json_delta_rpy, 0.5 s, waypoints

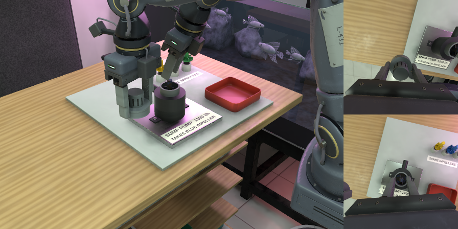R 476 268 146, 34 8 -94, 25 -97 1, 32. L 417 437 149, 0 0 -100, 6 -100 0, 58. Camera -74 874 549, 56 -62 -54, -74 -67 0

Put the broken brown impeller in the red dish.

{"right": {"position": {"x": 0.6, "y": -1.0, "z": -18.4}}, "left": {"position": {"x": 0.1, "y": 0.1, "z": 0.0}, "grip": 0.44}}
